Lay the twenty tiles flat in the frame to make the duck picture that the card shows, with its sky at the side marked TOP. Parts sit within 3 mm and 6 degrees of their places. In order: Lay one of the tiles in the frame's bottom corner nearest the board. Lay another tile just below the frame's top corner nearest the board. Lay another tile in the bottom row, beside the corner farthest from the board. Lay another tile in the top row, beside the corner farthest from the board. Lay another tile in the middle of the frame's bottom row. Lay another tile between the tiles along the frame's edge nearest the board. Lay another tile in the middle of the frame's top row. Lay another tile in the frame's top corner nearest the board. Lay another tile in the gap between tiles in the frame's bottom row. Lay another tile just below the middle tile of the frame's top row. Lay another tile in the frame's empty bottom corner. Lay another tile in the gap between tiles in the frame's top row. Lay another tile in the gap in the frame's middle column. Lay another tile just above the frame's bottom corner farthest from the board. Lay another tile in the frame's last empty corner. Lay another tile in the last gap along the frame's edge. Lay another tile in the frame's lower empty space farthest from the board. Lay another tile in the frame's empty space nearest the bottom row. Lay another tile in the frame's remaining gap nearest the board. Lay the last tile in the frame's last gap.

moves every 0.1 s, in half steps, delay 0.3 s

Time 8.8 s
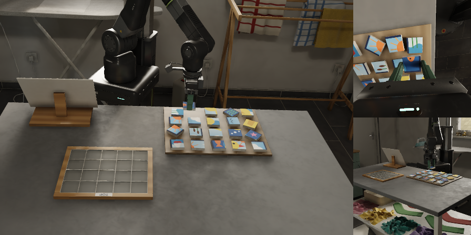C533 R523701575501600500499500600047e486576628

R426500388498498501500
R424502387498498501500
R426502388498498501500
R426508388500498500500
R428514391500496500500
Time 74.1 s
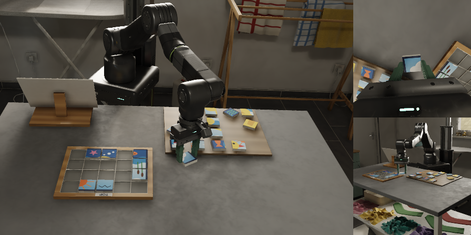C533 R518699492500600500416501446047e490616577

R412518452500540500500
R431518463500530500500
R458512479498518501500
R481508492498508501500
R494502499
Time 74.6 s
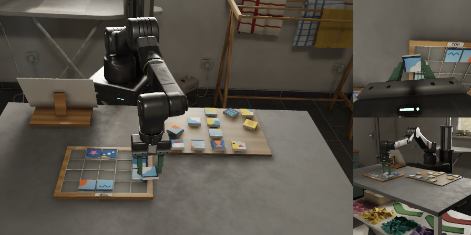C533 R491702476500600500401500485047e478626566

hold
hold
hold
hold
hold
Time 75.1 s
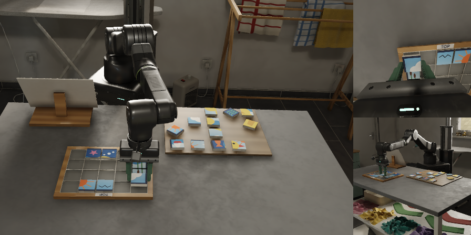C533 R485704472500600500400500494047e475630564

hold
R501496504
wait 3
R498514504
R498528504
R500530503
R500522503
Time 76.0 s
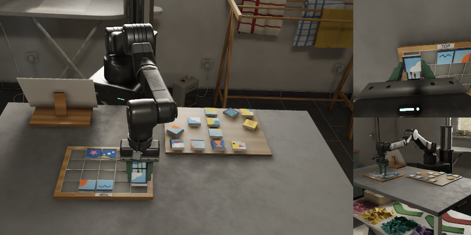C533 R485705473500600500400500494047e475629564

R498516504
R498510504
R500504503
hold
hold
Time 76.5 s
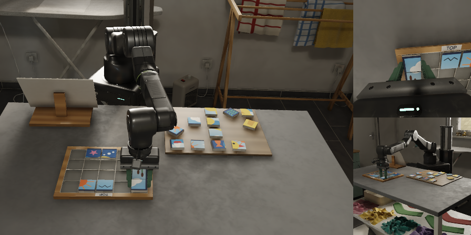C533 R485711473500600500400500494047e475631563

R498498501500500500510
R498498501500500500508
hold
hold
R498496504
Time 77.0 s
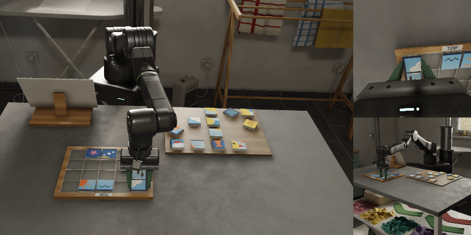C533 R485712473500600500400500494047e475632563

R498480504
R501464504
R510454513
R524454524
R547456544
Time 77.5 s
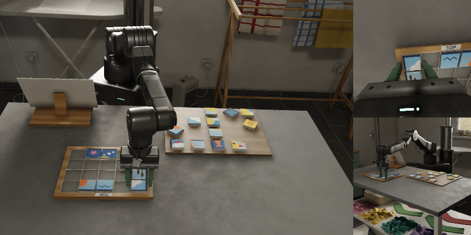C533 R485710473500600500400500494055e475631563

R568466561
R579476573500498500500
R583488577
R584494579
R586498578
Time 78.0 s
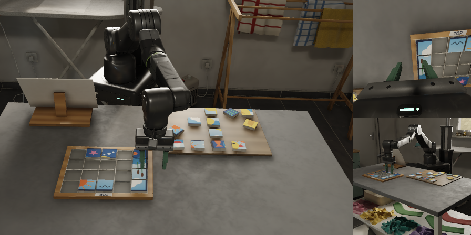C533 R497699483500600500400500493055e480619571

R586498578500498500500
R586498578
R586498578
R586502578500498497500
R584508579
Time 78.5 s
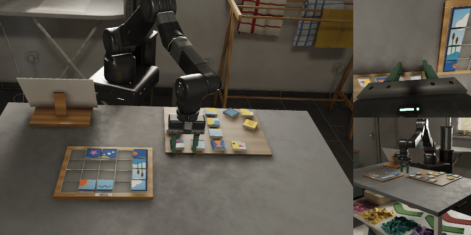C533 R521699504499600500400499492055e490607584

R582514576500498500500
R572520566
R556522553
R533514533
R514508515
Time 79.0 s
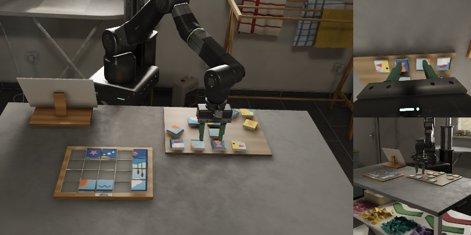C533 R544701525500600500400500491055e501602596

R504504505
hold
hold
hold
hold
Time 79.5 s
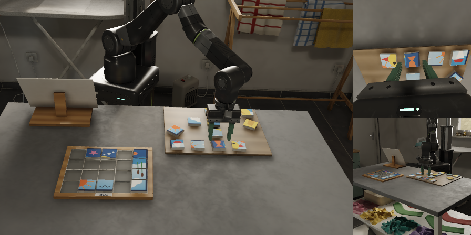C533 R551705530500600500400500491055e506603600

hold
R497498500
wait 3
R498516501500498500500
R498530501
R498532501
R498524501499500498488
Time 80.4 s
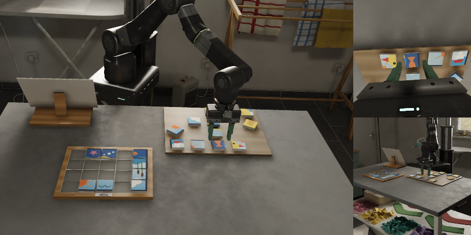C533 R551705530500600500400500491055e506604599

R498512504
R500502503500500500500
hold
hold
R498498501500500500495
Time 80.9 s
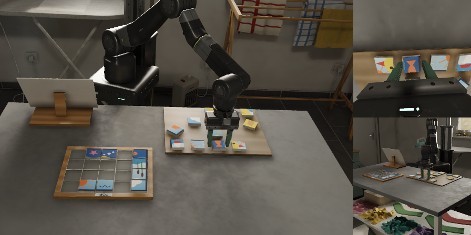C533 R551712530500600500401500490047e507606598

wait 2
R498478501
R496460501500502500500
R482452499500510500500
R462456494500520500500
R431460486500538500500
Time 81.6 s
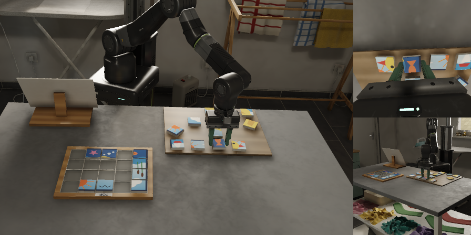C533 R551709530500600500401500490047e507606598

R402470478500556500500
R382480473500566500500
R375490473500570500500
R374496471500572500500
R374498471500572500500
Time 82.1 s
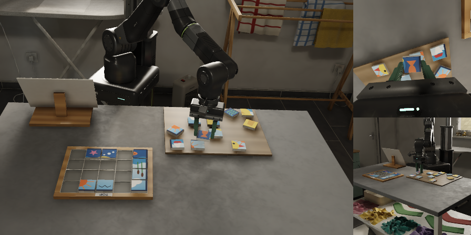C533 R533699526500600500403500524047e497598599

R374498471498570501500
R372502473500570503500
R372508473501572502500
R377512472500570500500
R393516477498560501500
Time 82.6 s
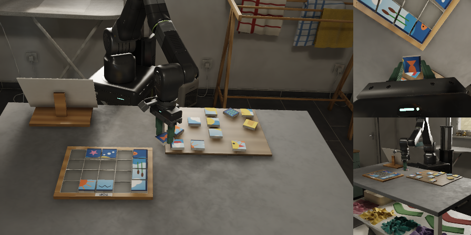C533 R499699518500600500440500580047e481592595

R416516484498548501500
R451514492498528501500
R478510497500512500500
R493504501500504500500
hold
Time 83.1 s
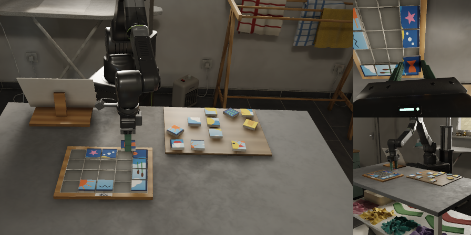C533 R471703511500600500491500600047e467593588

hold
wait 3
R501498504
hold
hold
hold
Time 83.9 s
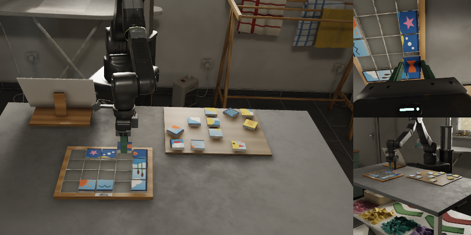C533 R469704511500600500494500600047e466593587

R498512501
R498528501
R498530501
R498522501
R497516502
R498512501
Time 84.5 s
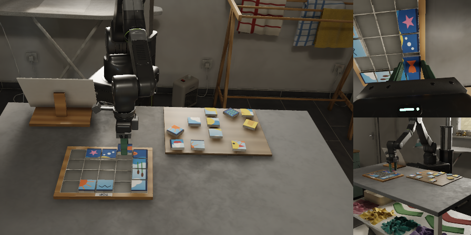C533 R470708511500600500494500600047e466595586

hold
R500500503
hold
hold
R500498503500500500510
